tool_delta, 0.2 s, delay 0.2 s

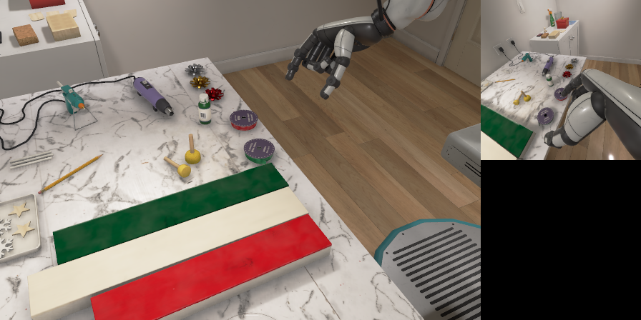R 162 503 855, -50 75 -43, -54 12 83, 71, tips 21 4 177, 22 130 179, 9 62 105, -15 57 94, -30 56 85. Camera 702, 0 66 75, 100 0 0

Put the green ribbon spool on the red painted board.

R495508514497498500501t500500500i500500500m500500500r500500500l500500500
